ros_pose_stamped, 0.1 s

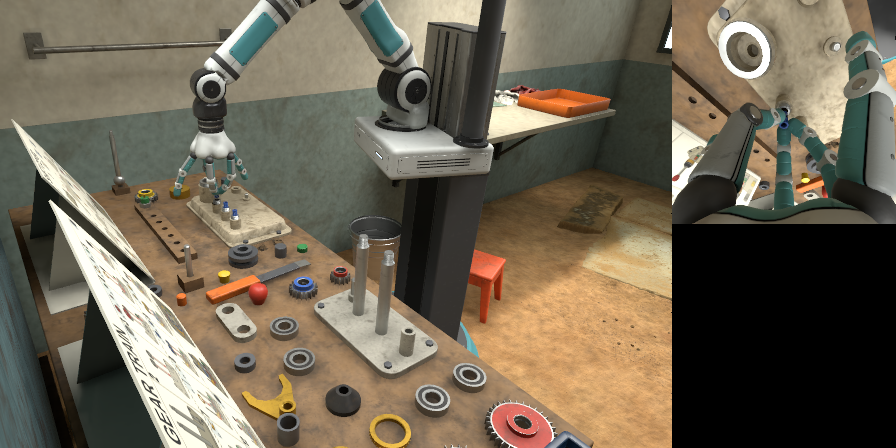R 581 99 95, 0 0 -100, -39 92 0, 7, tips 0 -11 145, 96 -31 142, 7 9 146, -7 10 146, -89 -29 145. Base. Camera 588 1258 572, -24 -86 -45, -97 25 4
pose: {position: {x: 0.5812, y: 0.0992, z: 0.0949}, orientation: {x: 0.197, y: -0.980, z: 0.002, w: 0.001}}
gripper: {position: 0.0071}
thumb: {thumb_x: 0.0000, thumb_y: -0.0113, thumb_z: 0.1454}
index: {index_x: 0.0955, index_y: -0.0311, index_z: 0.1421}
middle: {middle_x: 0.0068, middle_y: 0.0092, middle_z: 0.1459}
ring: {ring_x: -0.0071, ring_y: 0.0096, ring_z: 0.1455}
little: {little_x: -0.0887, little_y: -0.0291, little_z: 0.1450}
base: {forward: 0.0000, left: 0.0000, turn_left: 0.000}

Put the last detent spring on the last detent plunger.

pose: {position: {x: 0.5808, y: 0.0998, z: 0.0858}, orientation: {x: 0.196, y: -0.981, z: 0.002, w: 0.001}}
gripper: {position: 0.0000}
thumb: {thumb_x: 0.0000, thumb_y: -0.0061, thumb_z: 0.1424}
index: {index_x: 0.0915, index_y: -0.0301, index_z: 0.1441}
middle: {middle_x: 0.0027, middle_y: 0.0041, middle_z: 0.1422}
ring: {ring_x: -0.0041, ring_y: 0.0075, ring_z: 0.1435}
little: {little_x: -0.0885, little_y: -0.0292, little_z: 0.1451}
